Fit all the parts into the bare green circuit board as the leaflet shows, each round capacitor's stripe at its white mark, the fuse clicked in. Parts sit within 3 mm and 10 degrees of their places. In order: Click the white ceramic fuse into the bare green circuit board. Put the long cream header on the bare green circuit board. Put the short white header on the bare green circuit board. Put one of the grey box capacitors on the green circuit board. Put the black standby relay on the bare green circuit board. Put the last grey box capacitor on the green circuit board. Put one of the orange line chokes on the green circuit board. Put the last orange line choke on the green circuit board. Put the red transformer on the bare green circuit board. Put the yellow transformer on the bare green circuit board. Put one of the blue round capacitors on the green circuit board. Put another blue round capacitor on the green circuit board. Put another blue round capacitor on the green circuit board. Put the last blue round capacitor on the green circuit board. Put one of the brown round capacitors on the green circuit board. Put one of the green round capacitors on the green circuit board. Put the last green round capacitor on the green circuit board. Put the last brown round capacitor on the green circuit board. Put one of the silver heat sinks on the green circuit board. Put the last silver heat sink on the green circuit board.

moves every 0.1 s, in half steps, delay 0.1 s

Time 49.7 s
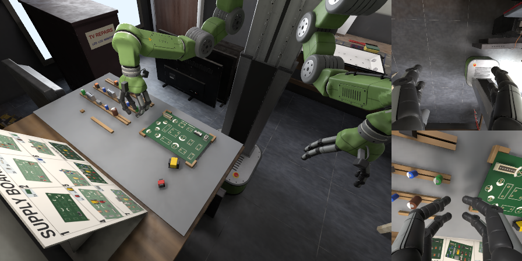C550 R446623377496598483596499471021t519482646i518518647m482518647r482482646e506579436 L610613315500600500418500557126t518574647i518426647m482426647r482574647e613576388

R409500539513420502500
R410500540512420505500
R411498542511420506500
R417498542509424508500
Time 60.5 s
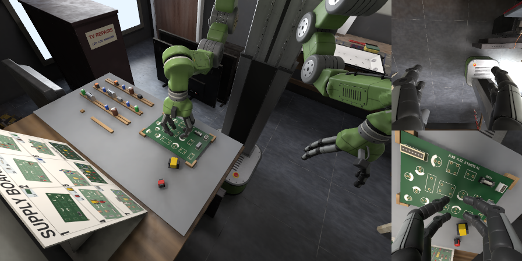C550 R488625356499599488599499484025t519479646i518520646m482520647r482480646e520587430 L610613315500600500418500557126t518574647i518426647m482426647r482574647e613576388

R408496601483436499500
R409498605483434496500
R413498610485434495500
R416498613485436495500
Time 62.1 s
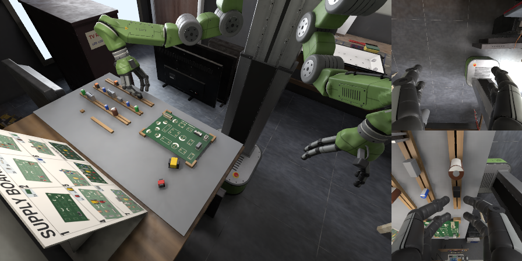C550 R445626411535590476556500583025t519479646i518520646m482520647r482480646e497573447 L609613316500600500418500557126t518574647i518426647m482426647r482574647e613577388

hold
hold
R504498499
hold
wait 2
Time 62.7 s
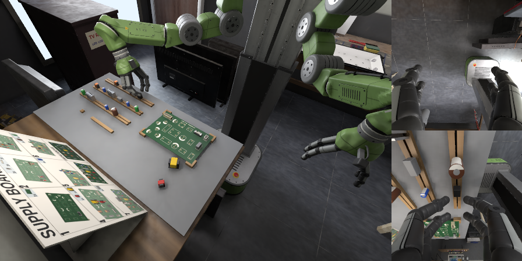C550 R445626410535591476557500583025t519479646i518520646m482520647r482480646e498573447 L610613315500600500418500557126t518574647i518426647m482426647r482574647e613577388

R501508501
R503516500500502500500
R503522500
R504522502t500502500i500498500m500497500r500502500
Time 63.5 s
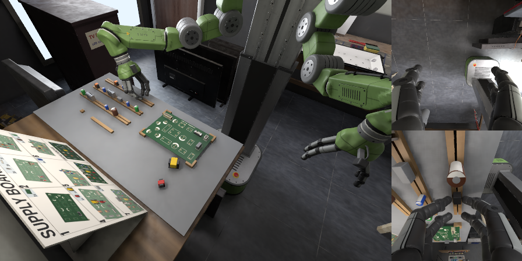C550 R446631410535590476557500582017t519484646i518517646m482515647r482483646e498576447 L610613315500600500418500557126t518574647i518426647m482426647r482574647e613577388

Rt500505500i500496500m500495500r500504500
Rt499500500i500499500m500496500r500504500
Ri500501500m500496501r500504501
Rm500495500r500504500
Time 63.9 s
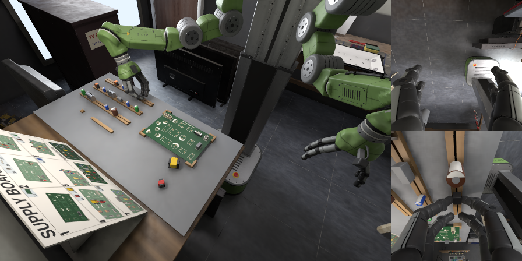C550 R446631410535591476557500582013t518486647i518516647m482510646r482488646e498576447 L610613315500600500418500557126t518574647i518426647m482426647r482574647e613577388

Rm500495500r500505500
Rr500506500
hold
Rt500505499i500492498m500493497r500506497
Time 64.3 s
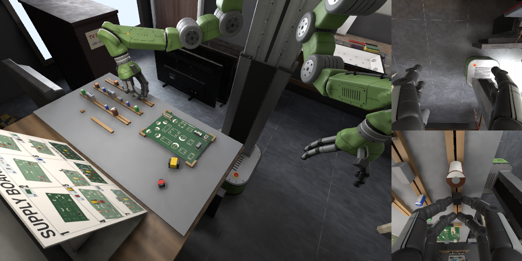C550 R446631410535591476557500582015t518486647i518516647m482506647r482492647e498576447 L610613315500600500418500557126t518574647i518426647m482426647r482574647e613577388

Rt500514495i500480492m500480490r500518490
Rt500501499i500497499m500496498r500504498
Rt500509496i500487495m500485493r500516493
Rt501517491i500476488m500474485r500527485
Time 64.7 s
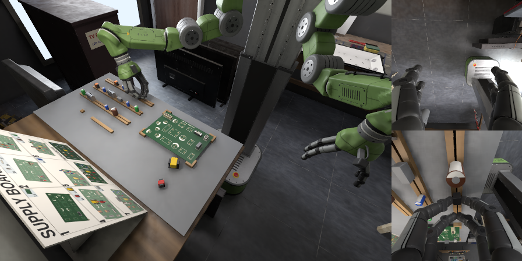C550 R446631410535591476557500582011t518487646i518514646m482505647r482493647e498576447 L610613315500600500418500557126t518574647i518426647m482426647r482574647e613577388

Rt501522488i500470483m500468479r500532479
Rt500521489
R503492500r500531480
R506482495
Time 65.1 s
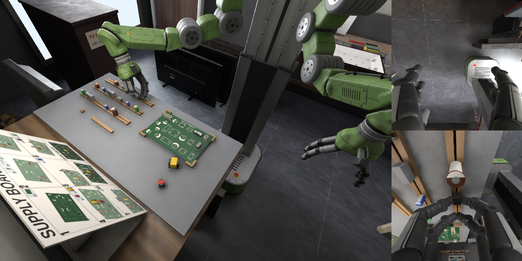C550 R446631410535590476557500582009t518489645i518513646m482504646r482495646e498576447 L610613315500600500418500557126t518574647i518426647m482426647r482574647e613577388

R515470484i500470484
R523464472
R538472453
R550484436
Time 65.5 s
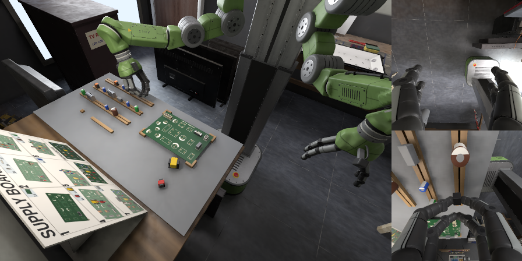C550 R449625406534591476557500582009t518489645i518513646m482504646r482495646e500574446 L609613316500600500418500557126t518574647i518426647m482426647r482574647e613577388

R567494422
R577498412e536520481
R588500413e539520484
R595498417
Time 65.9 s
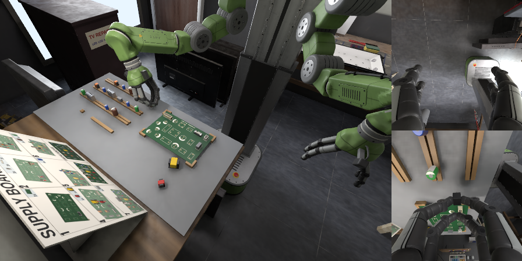C550 R464624388534591476557500582009t518489645i518513646m482504646r482495646e507578443 L610613315500600500418500557126t518574647i518426647m482426647r482574647e613577388

R602498425
R606498432
R607500442499498499500
R600500450
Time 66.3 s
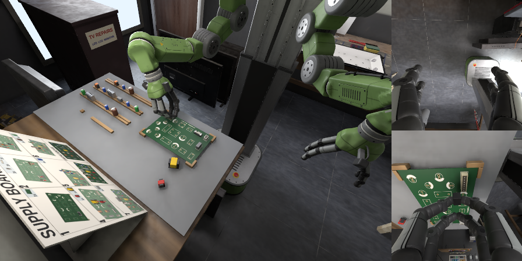C550 R485624372534591476557500582009t518489645i518513646m482504646r482495646e516583441 L610613315500600500418500557126t518574647i518426647m482426647r482574647e613577388

R584500462
R568502471
R546506483
R527512492
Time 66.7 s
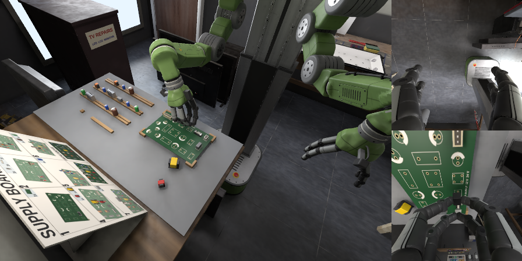C550 R502625365534591477556500583009t518489645i518513646m482504646r482495646e522587442 L610613315500600500418500557126t518574647i518426647m482426647r482574647e613577388

R511516498
R503514500
R500508500
R500504503
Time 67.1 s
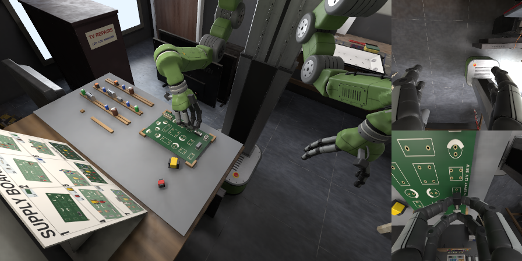C550 R505628364535591476556500583009t518489645i518513646m482504646r482495646e523588442 L610613315500600500418500557126t518574647i518426647m482426647r482574647e613577388

hold
hold
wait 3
R499500501
hold
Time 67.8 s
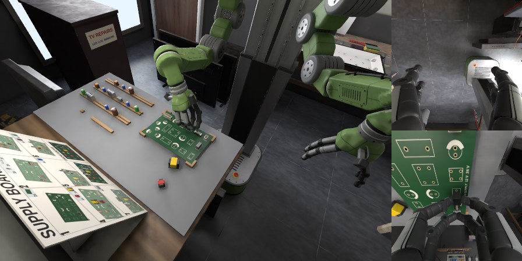C550 R505628364535591476556500583009t518489645i518513646m482504646r482495646e523589442 L610613315500600500418500557126t518574647i518426647m482426647r482574647e613577388

hold
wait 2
R501502501500502500500
R501506501
R499506501
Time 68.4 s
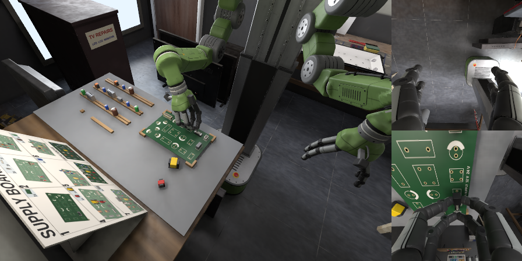C550 R505629364535591476557500582009t518489645i518513646m482504646r482495646e523589442 L610613315500600500418500557126t518574647i518426647m482426647r482574647e613577388

R499506501
R500506503
R503508503
hold
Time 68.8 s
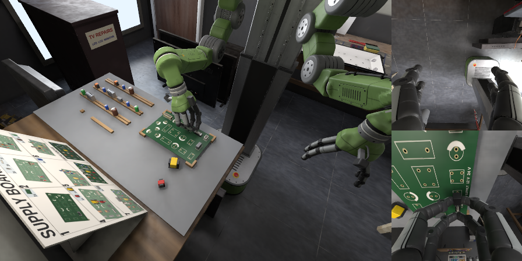C550 R504629364535591476557500582009t518489645i518513646m482504646r482495646e523589442 L610613315500600500418500557126t518574647i518426647m482426647r482574647e613577388

R500498503
hold
R499496501
hold
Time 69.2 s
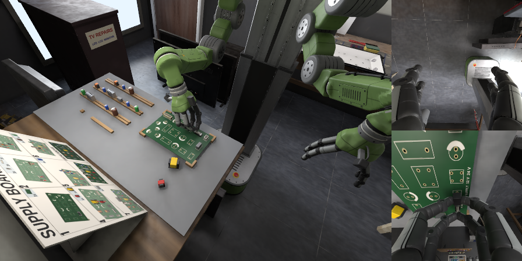C550 R504629364535591476557500582009t518489645i518513646m482504646r482495646e523589442 L610613315500600500418500557126t518574647i518426647m482426647r482574647e613577388

hold
hold
hold
R500496503
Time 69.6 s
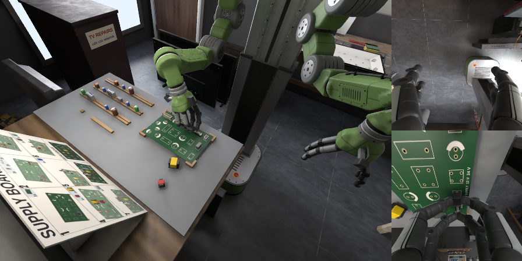C550 R504630364535591476557500582009t518489645i518513646m482504646r482495646e523589442 L610613315500600500418500557126t518574647i518426647m482426647r482574647e613577388

R500494503
R501494501
hold
R501502501
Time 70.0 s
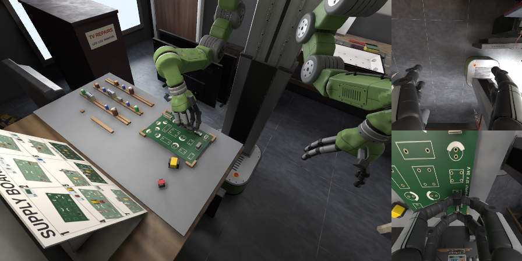C550 R504629364535591476557500582009t518489645i518513646m482504646r482495646e523589442 L610613315500600500418500557126t518574647i518426647m482426647r482574647e613577388

R501506501
R501508501
R500506503
R500504503
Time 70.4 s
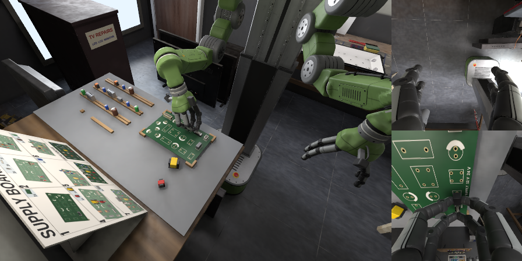C550 R505630364535591476557500582009t518489645i518513646m482504646r482495646e523590442 L610613315500600500418500557126t518574647i518426647m482426647r482574647e613577388

R500502503
hold
hold
Rt500510496i501484493m500483491r500517492
R501498501t500499500i500499500m500499500r500501500
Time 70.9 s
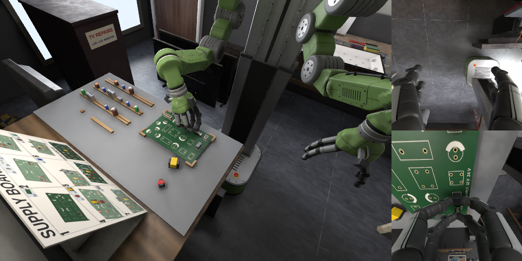C550 R505631364535591476557500582009t518489645i518513646m482504646r482495646e523590443 L610613315500600500418500557126t518574647i518426647m482426647r482574647e613577388

Ri500501500m500501500r500499500
Rt500499500i500502500m500501500r500499500
Rt500499499m500501499r500499499
R500498503t500498499i500502499m500502499r500498499
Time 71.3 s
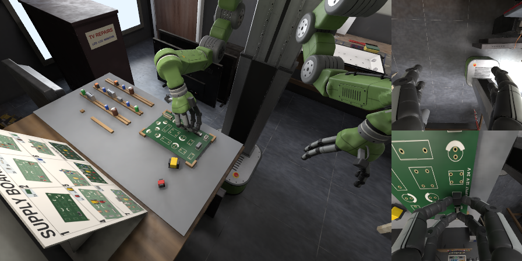C550 R505631364535591476557500582013t518486646i518516646m482507647r482493647e523590443 L610613315500600500418500557126t518574647i518426647m482426647r482574647e613577388

R500492503t500494500i500506500m500509500r500490500
R497482503t500494501m500511500r500490500
R491472505t500496501i500503501
R481466509t500500501i500499501r500496500
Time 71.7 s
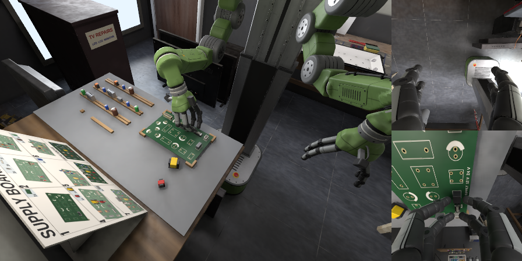C550 R504629364535591476557500582023t518481646i518520646m482513647r482486646e523589442 L610613315500600500418500557126t518574647i518426647m482426647r482574647e613577388

R461472516
R439486525i500498500m500501500
R414496536
R394498544
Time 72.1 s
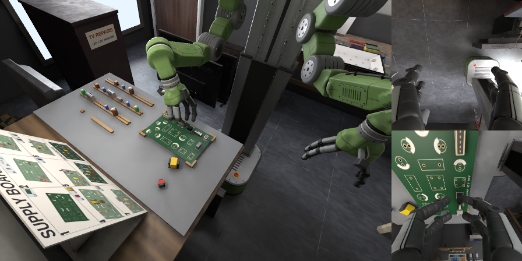C550 R496624367535591476557500582022t518481647i518520647m482518647r482482646e520586441 L610613315500600500418500557126t518574647i518426647m482426647r482574647e613577388

R380498551
R374498557
R373498562
R375500564
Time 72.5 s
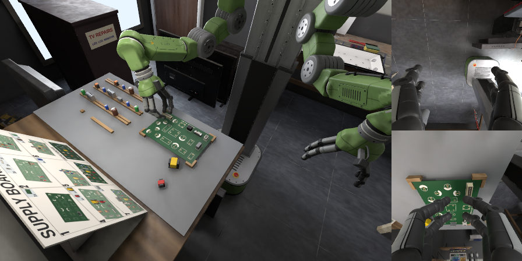C550 R472624377536590475557500582022t518481647i518519647m482518647r482482646e509581439 L610613315500600500418500557126t518574647i518426647m482426647r482574647e613577388

R379500568
R383498570
R390498569
R402498564
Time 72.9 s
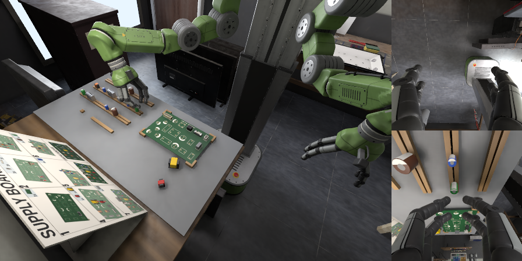C550 R446624391536590475557500582022t518481647i518519647m482518647r482482646e493573439 L610613315500600500418500557126t518574647i518426647m482426647r482574647e613577388

R421498552
R438498542
R460500528
R479504516
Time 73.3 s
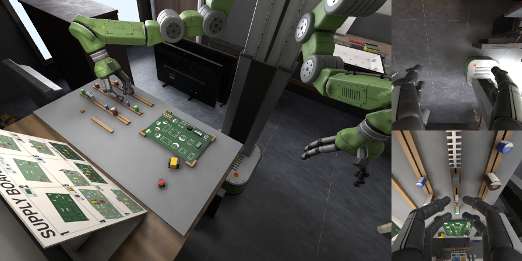C550 R427624402536590475557500582022t518481647i518519647m482518647r482482646e479567440 L609613316500600500418500557126t518574647i518426647m482426647r482574647e613577388

R493508507
R500508503
R501504501
hold
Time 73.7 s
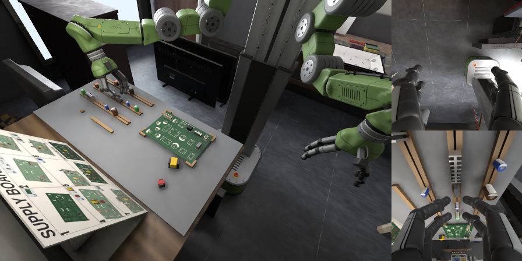C550 R424625404535590476557500582022t518481647i518519647m482518647r482482646e476567441 L609613316500600500418500557126t518574647i518426647m482426647r482574647e613577388

hold
R503500500500498500500
hold
hold
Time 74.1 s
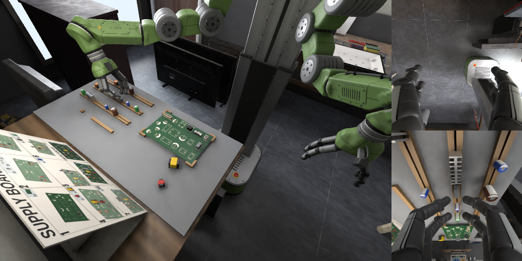C550 R424626404535591476556500583022t518481647i518519647m482518647r482482646e476567441 L609613316500600500418500557126t518574647i518426647m482426647r482574647e613577388

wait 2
R503496500
hold
R504498502
hold
